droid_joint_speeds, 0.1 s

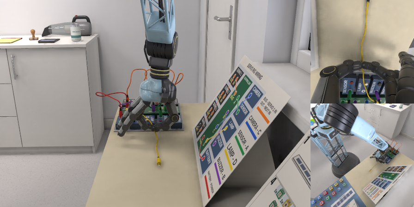R joints 26 71 42 104 111 -42 69, 649 73 28, -11 2 -99, -97 20 11, 0, tips 0 -11 159, 30 107 170, 0 7 161, -30 107 170. Torso joints 579. Base. Camera 339 -862 463, 30 89 -33, 95 -33 -2

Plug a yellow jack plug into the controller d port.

[0.15, -0.24, -0.03, 0.27, -0.11, 0.17, 0.16, 1.00, 0.000, 0.000, 0.000, 0.000, -0.029, 0.016, 0.000, 0.000, 0.000, 0.000, -0.029, 0.016, 0.001, 0.000, 0.000, 0.00]
